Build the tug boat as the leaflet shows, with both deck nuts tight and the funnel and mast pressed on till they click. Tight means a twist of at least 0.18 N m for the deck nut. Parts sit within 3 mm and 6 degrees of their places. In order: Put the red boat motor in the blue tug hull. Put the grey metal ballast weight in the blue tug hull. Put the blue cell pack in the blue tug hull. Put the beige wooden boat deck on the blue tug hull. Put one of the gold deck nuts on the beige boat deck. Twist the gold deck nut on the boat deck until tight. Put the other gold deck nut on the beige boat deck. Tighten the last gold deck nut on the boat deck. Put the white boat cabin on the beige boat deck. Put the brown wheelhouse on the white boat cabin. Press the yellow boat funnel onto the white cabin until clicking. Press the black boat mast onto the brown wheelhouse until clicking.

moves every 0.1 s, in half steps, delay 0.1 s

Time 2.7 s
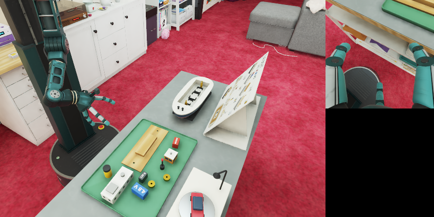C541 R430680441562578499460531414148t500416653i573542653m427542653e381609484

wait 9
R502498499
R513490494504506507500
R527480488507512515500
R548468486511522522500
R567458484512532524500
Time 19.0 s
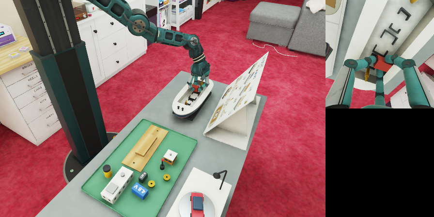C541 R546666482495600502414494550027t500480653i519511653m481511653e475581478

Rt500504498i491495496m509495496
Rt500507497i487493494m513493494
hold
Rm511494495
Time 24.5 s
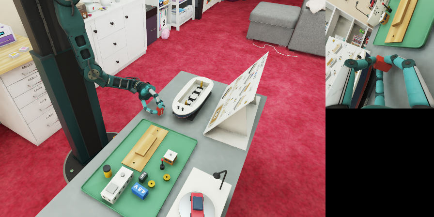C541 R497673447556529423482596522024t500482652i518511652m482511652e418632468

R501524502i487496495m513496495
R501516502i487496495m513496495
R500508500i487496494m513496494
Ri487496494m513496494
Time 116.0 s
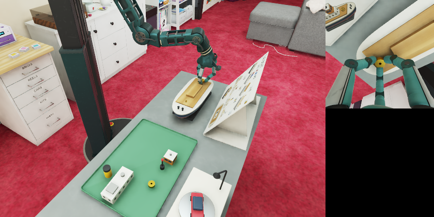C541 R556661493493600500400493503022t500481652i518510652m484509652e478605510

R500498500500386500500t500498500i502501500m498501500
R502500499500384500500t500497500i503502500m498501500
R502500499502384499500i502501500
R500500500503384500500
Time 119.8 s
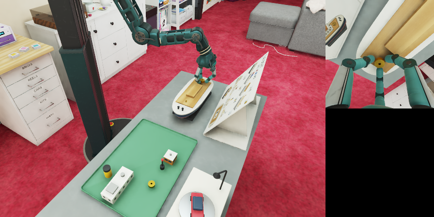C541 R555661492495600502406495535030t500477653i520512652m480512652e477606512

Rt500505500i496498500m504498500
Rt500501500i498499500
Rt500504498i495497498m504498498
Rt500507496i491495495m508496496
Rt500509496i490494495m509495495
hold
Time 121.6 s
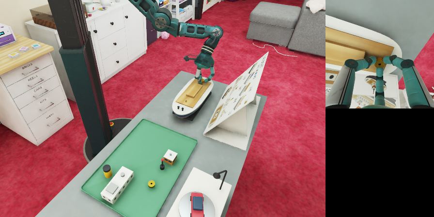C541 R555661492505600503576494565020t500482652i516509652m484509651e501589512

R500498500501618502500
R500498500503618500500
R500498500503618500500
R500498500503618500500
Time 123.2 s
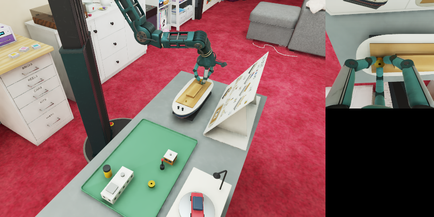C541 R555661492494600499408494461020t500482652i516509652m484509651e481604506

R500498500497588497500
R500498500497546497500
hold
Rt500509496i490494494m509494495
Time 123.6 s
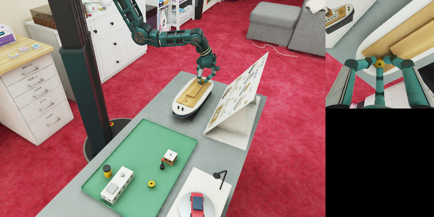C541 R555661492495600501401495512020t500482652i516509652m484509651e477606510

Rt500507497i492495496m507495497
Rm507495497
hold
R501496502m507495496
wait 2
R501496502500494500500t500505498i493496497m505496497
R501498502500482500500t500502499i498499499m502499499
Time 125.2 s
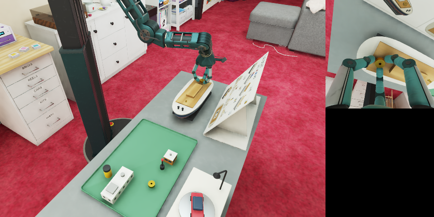C541 R556661492498600495452495413029t500477652i520511652m481511652e486599503

R500498500501392502500
R500500500501390502500i501500500
R500500500500390500500
R500498500500390500500
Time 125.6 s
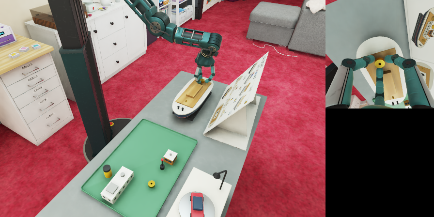C541 R555661492502600495530495405030t500477652i520512653m480512652e499589500

R500498500498390501500
R501498502498390501500
R500500500500390500500
R500498500500390500500
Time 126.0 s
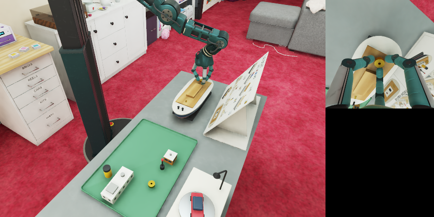C541 R556661492505600498590494456031t500477652i520512653m480512652e510576501

R498500501498390501500
R498500501498390501500
R500502503500390500500m500500501
R501502502500398500500
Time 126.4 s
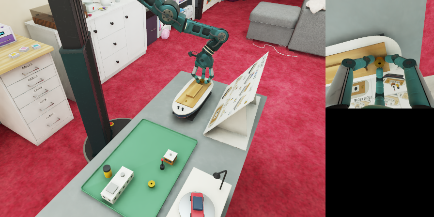C541 R556661492505600502593495535031t500477652i521512653m480512652e508581508

R499502498497436500500
R497500500497476500500
hold
hold
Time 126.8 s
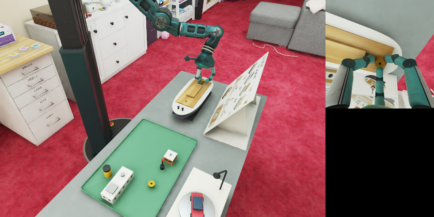C541 R555661492503600504566495575031t500477652i521512653m480512653e501589512

hold
hold
R501502502
hold
hold
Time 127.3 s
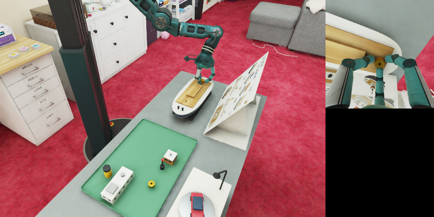C541 R555661492503600503566495575031t500477652i521512653m480512653e501589512

hold
Rt500505500i495497500m505497500
Rt500510500i491495500
Rt500505500i495497500m505497500
Rt500499500i499500500m506497500
Rt500507496i491495495m509495495
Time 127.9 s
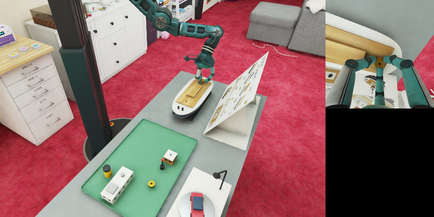C541 R555661492503600503566495575022t500481653i517510654m483510654e501589512

Rt500519490i477487485m523487485
Rt500524487i472484480m527484480
Rt500524487i471483480m528484480
R503500500502524499500t500522488i473484482m527484481
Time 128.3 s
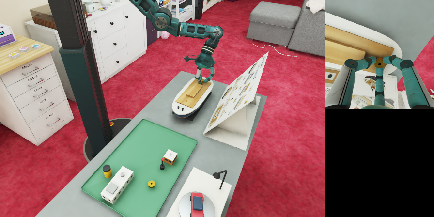C541 R555661492503600503566496575019t500482652i515509652m485509653e501589512

R503500500502564499500t500522489i474485483
R503500500502596499500t500524487i471483479m530483478
R503500500502608499500t500527485i468481475m533481474
R503500500500608497500t500529482i465480471m535479470
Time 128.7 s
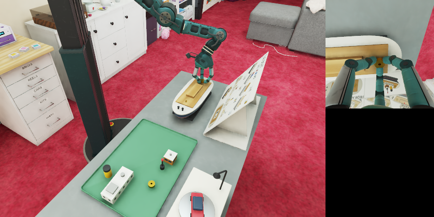C541 R555661492505600502594494534018t500483652i515509652m485509653e507583509

R503500500500608497500
R503500500502608499500
R503500500502610499500t500528483
R503498500502610499500
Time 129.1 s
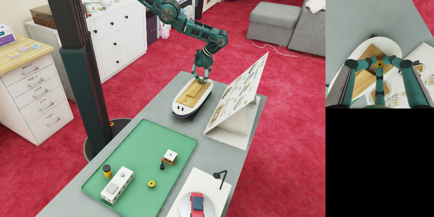C541 R555661493506600497590493458018t500483651i514508652m485509653e509578503

R502498499502608499500
R502500499502608499500
R502500499502608499500
R502500499503608497500
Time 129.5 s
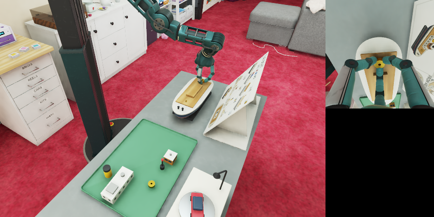C541 R556661493502600494533493406018t500483651i514508652m484509653e501587500

R500500500503608497500
R497500500502610499500i467481473m537479469
R498500501502610499500
R501500502499606498500
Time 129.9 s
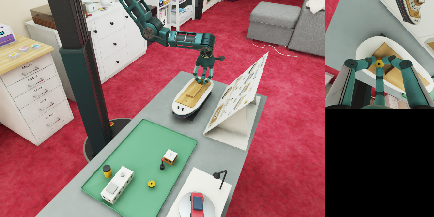C541 R555661492497600496457495410018t500482652i514508652m485509652e489597502

R504500502499602498500
R503500497499596498500i464479471m534480472
R502500496499592498500
R499500496499586498500
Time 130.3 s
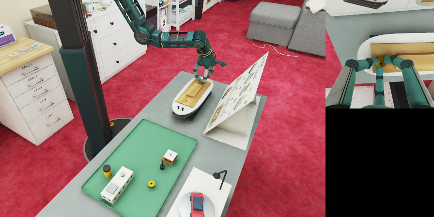C541 R556661493495600498408495461018t500485651i517510653m486508652e480604506

R497500497500582500500t500526484i463479469m536479470
R498502504500562500500t500525485i466480471
R498502507500532500500
Ri467482473m539477468
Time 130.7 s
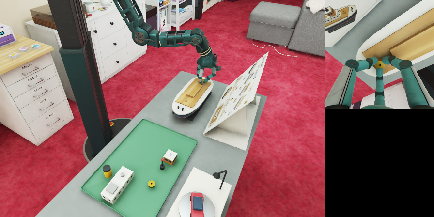C541 R556661491496600500400496508018t500485651i513508652m482510653e477606510

hold
Ri466482472
Rt500514493i481490488m522487487
Rt500499500i499500500m501500500
R499500506i501500500m499500500
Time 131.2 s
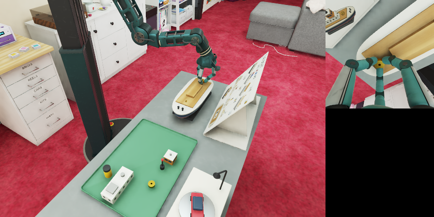C541 R556661492496600500401496510019t500484651i514508652m482510653e477606510

Rt500499500i501500500m499501500
Rt500499500i500500499m499501500
Rt500498500i500500499m498501500
Rt500493500i505503499m496502499
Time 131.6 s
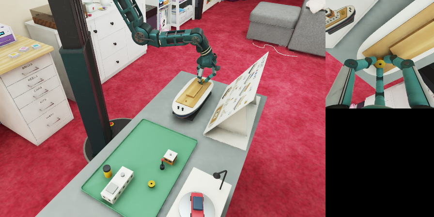C541 R556661492496600500401496511025t500482652i518510653m480511654e477606510

Ri506503499
Rm498501499
Rt500498501i502501501
R500488500i500500501
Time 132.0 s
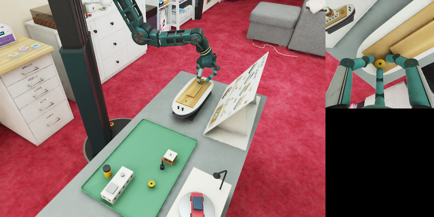C541 R556661492495600501401495511035t500475652i523513652m477513653e477606510

R500466500
R500462500
R498478501
hold
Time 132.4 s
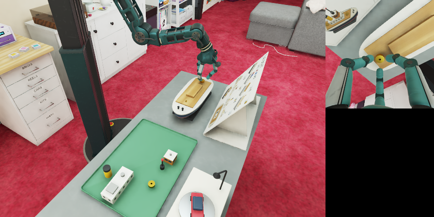C541 R556655492496600501401496511035t500475653i522513653m477513652e477606510

R500500500
hold
hold
R493496501496490493500
R484490503493480485500
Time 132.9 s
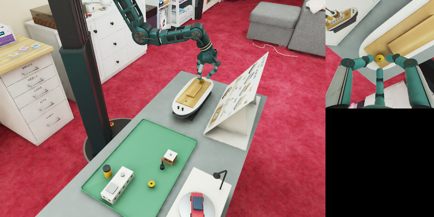C541 R556655492496600500401496510035t500475653i522513653m477513652e477606510

R474488506489470478500
R471488509486464470500
R468490508484462462500
R468490508481464456500
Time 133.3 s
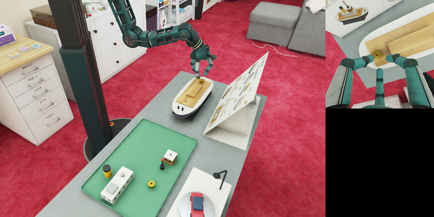C541 R551652494515598492402514487035t500475653i522513653m477513652e465611513

R474492506480470451500
R480494504483476452500
R484498503487482456500
R490500500490488466500
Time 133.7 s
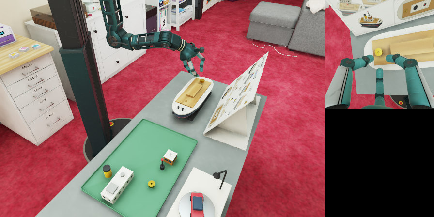C541 R547650495550586487417542464035t500475653i522513653m477513652e444615519

R496500498495496481500
hold
hold
hold
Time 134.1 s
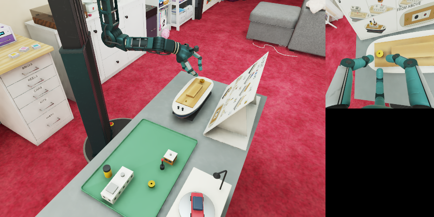C541 R546650495560579485424551459035t500475653i522513653m477513652e437614521

hold
B494500495
B483500485
B470501475
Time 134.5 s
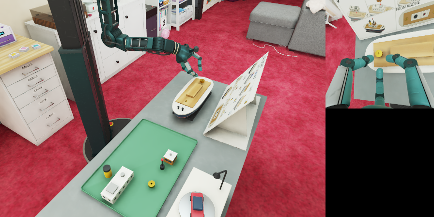C541 R545650493560579485423550460035t500475653i522513653m477513652e436614521

B459501465
B450502458
R492496499 B443502451
R497500500 B437503447
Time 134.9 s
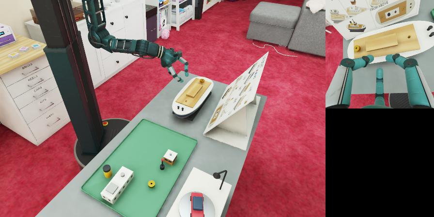C541 R522650479558579478419551469035t500475653i522513653m477513652e420614519

B434503444
B434503444
B437503446
B441503450
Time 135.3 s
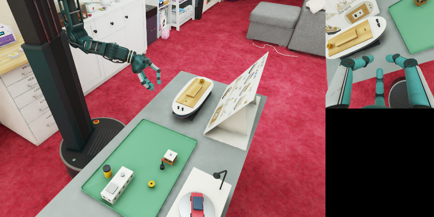C541 R486650463554579469416551482035t500475653i522513653m477513652e393614519

B447502456
B457502464
B468501472
B479501483
